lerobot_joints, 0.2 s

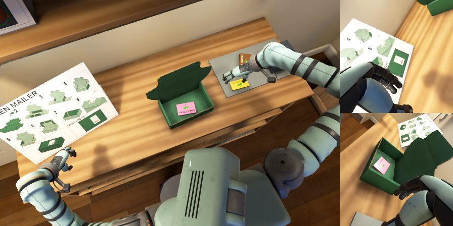R joints 76 94 -74 106 145 -61 -40, 463 -311 953, 0 -1 -100, 32 95 -1, 63, tips 13 2 106, 18 77 106, 3 80 105. L joints 12 43 41 125 122 -138 39, 373 420 961, 0 0 -100, -91 42 0, 31, tips 13 -17 104, 18 -61 105, 3 -61 105. Torso joints 214. Base. Camera 132 82 1826, 32 -9 -94, -34 -94 -3
{"right_j1.pos": 76.1, "right_j2.pos": 94.3, "right_j3.pos": -74.0, "right_j4.pos": 106.0, "right_j5.pos": 145.2, "right_j6.pos": -60.9, "right_j7.pos": -39.9, "right_grip.pos": 79, "right_thumb_x.pos": 12.8, "right_thumb_y.pos": 2.4, "right_thumb_z.pos": 106.3, "right_index_x.pos": 17.6, "right_index_y.pos": 76.9, "right_index_z.pos": 106.0, "right_middle_x.pos": 3.0, "right_middle_y.pos": 79.7, "right_middle_z.pos": 105.2, "left_j1.pos": 11.8, "left_j2.pos": 43.1, "left_j3.pos": 40.9, "left_j4.pos": 124.5, "left_j5.pos": 122.4, "left_j6.pos": -138.3, "left_j7.pos": 38.8, "left_grip.pos": 39, "left_thumb_x.pos": 12.6, "left_thumb_y.pos": -16.8, "left_thumb_z.pos": 104.4, "left_index_x.pos": 18.2, "left_index_y.pos": -60.7, "left_index_z.pos": 104.8, "left_middle_x.pos": 3.1, "left_middle_y.pos": -61.1, "left_middle_z.pos": 105.4, "t1.pos": 213.7, "forward.pos": 0.0, "left.pos": 0.0, "turn_left.pos": 0.0}

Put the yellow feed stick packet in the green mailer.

{"right_j1.pos": 75.7, "right_j2.pos": 94.3, "right_j3.pos": -74.0, "right_j4.pos": 105.8, "right_j5.pos": 145.5, "right_j6.pos": -60.5, "right_j7.pos": -40.6, "right_grip.pos": 88, "right_thumb_x.pos": 12.8, "right_thumb_y.pos": -2.6, "right_thumb_z.pos": 104.3, "right_index_x.pos": 17.3, "right_index_y.pos": 80.2, "right_index_z.pos": 105.3, "right_middle_x.pos": 3.0, "right_middle_y.pos": 81.1, "right_middle_z.pos": 104.7, "left_j1.pos": 11.8, "left_j2.pos": 43.1, "left_j3.pos": 40.9, "left_j4.pos": 124.5, "left_j5.pos": 122.4, "left_j6.pos": -138.3, "left_j7.pos": 38.8, "left_grip.pos": 39, "left_thumb_x.pos": 12.7, "left_thumb_y.pos": -16.9, "left_thumb_z.pos": 104.4, "left_index_x.pos": 18.2, "left_index_y.pos": -60.0, "left_index_z.pos": 104.7, "left_middle_x.pos": 3.1, "left_middle_y.pos": -61.2, "left_middle_z.pos": 105.5, "t1.pos": 213.6, "forward.pos": -0.1, "left.pos": 0.1, "turn_left.pos": 0.0}
